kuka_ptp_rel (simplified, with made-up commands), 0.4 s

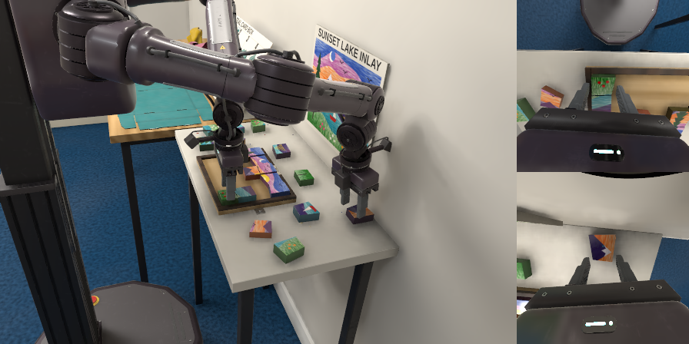R joints 83 37 -104 71 -63 -3 114, 599 -247 843, 15 3 -99, 17 -99 0, 48. L joints 98 -13 -120 95 -58 5 13, 328 -106 851, 0 0 -100, 8 100 0, 50. Torso joints 754. Base. Camera 91 -945 1445, 30 79 -53, 94 -33 4

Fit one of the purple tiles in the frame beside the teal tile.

R: PTP_REL {A1 2.59, A2 0.07, A3 -1.18, A4 0.98, A5 -1.12, A6 1.38, A7 1.62}
R: GRIP(59.3)
L: PTP_REL {A1 4.97, A2 5.57, A3 -3.42, A4 2.24, A5 3.93, A6 3.44, A7 -19.35}
L: GRIP(59.1)
